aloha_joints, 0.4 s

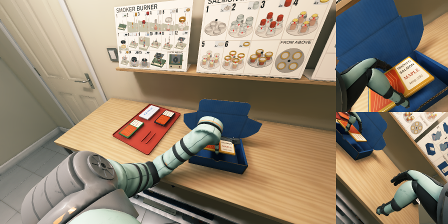R joints 45 85 -29 127 96 -70 48, 442 -248 220, 6 4 -100, 88 48 7, 70, tips 13 -2 104, 18 80 106, 4 80 105. L joints 30 14 -15 121 50 -136 108, 484 159 115, 12 -22 -97, -87 -49 0, 81, tips 12 10 103, 18 -84 106, 3 -84 105. Torso joints 288. Base. Head 43 34. Camera 100 59 570, 55 57 -61, 69 -73 -6
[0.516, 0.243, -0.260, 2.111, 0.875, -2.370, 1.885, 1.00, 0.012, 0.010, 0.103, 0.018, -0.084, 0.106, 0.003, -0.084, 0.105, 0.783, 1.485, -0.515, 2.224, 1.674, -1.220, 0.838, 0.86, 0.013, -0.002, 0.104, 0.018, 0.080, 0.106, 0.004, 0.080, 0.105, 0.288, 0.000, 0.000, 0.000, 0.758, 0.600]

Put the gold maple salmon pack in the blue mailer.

[0.504, 0.291, -0.295, 2.071, 0.833, -2.250, 1.854, 0.82, 0.013, -0.012, 0.107, 0.017, -0.069, 0.108, 0.003, -0.078, 0.106, 0.785, 1.482, -0.516, 2.223, 1.673, -1.222, 0.838, 0.86, 0.013, -0.002, 0.104, 0.017, 0.081, 0.106, 0.004, 0.081, 0.105, 0.288, 0.000, 0.000, 0.000, 0.758, 0.599]
